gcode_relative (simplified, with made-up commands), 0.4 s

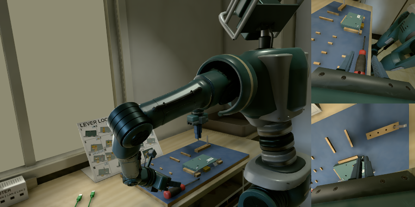R 418 -95 133, 0 0 -100, -10 -100 0, 8. L 258 255 77, 0 -87 -49, -100 0 0, 50. Base. Camera -350 806 550, 76 -62 -19, -64 -77 -7

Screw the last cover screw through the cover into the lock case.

T1 G91 G1 X-30.6 Y71.0 Z-4.9 A-0.1 B0.2 C37.9 S0.0
